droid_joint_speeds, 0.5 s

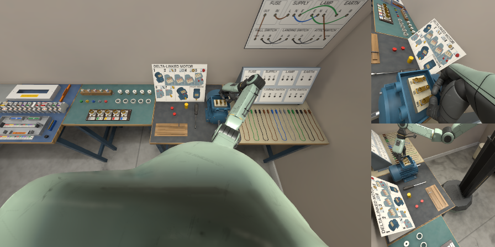R joints 15 40 64 33 -91 -67, 736 -58 190, -2 -3 -100, 56 83 -4, 0, tips 21 44 129, 25 67 131, 8 53 87, -14 50 77. Torso joints 752. Base. Camera 92 20 914, 46 15 -88, 31 -95 0

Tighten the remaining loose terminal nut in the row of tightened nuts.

[0.00, 0.00, 0.00, 0.00, 0.00, 0.00, 0.98, -0.019, -0.014, 0.003, 0.011, 0.014, 0.002, 0.000, 0.000, 0.000, 0.000, 0.000, 0.000, 0.000, 0.000, 0.000, 0.000]
